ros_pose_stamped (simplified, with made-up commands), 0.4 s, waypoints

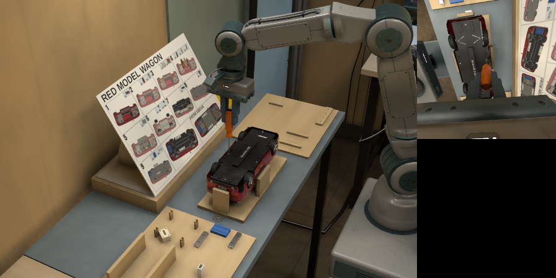R 496 135 212, 1 1 -100, 100 -3 1, 17. Camera -48 1219 983, 40 -72 -57, -88 -48 -2
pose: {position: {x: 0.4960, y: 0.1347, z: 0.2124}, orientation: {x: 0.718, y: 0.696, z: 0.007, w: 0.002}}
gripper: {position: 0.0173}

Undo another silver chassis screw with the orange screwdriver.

pose: {position: {x: 0.4979, y: 0.1347, z: 0.2104}, orientation: {x: 0.299, y: 0.954, z: 0.001, w: 0.003}}
gripper: {position: 0.0004}
